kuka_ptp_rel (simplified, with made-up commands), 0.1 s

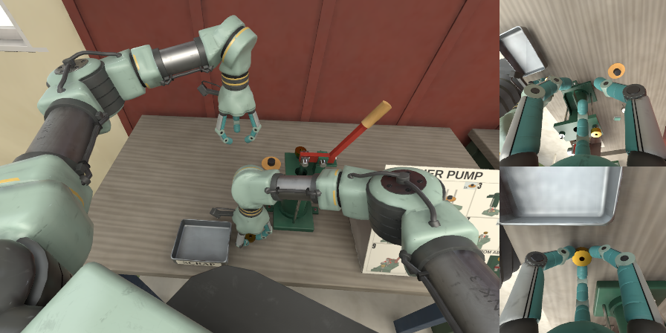R joints 76 -17 -115 72 105 -78 124, 386 176 17, 0 0 -100, 99 -13 0, 26, tips 0 -22 147, 18 10 147, -19 10 146. L joints 84 46 -78 92 -135 121 37, 534 286 239, 0 0 -100, 84 55 0, 39, tips 0 28 147, 24 -14 147, -24 -14 147. Torso joints 460. Base. Head 26 48. Camera 97 37 674, 60 29 -75, 44 -90 0

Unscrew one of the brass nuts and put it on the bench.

R: PTP_REL {A1 0.02, A2 0.02, A3 -0.02, A4 0.07, A5 -0.02, A6 0.02, A7 0.05}
R: GRIP(32.1)
R: SET_thumb({thumb_x 0.0, thumb_y -1.8, thumb_z 0.1})
R: SET_index({index_x 1.7, index_y 0.9, index_z 0.2})
R: SET_middle({middle_x -1.4, middle_y 0.8, middle_z 0.1})
L: PTP_REL {A1 0.01, A2 0.01, A3 0.00, A4 0.05, A5 -0.01, A6 0.02, A7 0.04}
L: GRIP(39.1)
